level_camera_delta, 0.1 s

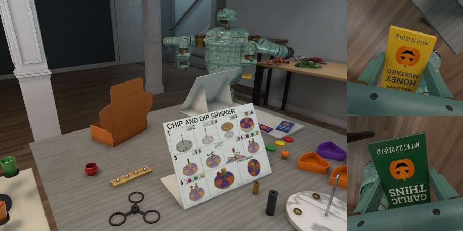R 83 430 2087, 1 100 -1, -92 1 39, 74. L 560 444 1827, -1 100 0, -92 0 39, 64. Base. Camera 617, 0 39 92, 100 1 0

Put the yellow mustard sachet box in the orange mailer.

R500500500500500500491 L500500499500500500491 B498478511
